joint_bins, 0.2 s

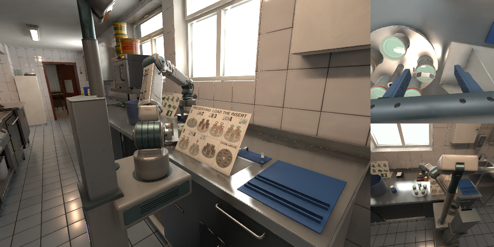R joints -57 37 -34 83 18 74 6, 504 310 171, -10 -9 -99, 26 -96 6, 81. Torso joints 564. Base. Camera -233 -610 429, 59 76 -25, 78 -62 -3

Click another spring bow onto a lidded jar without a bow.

150 128 134 122 121 129 84 187 128 128 128 128
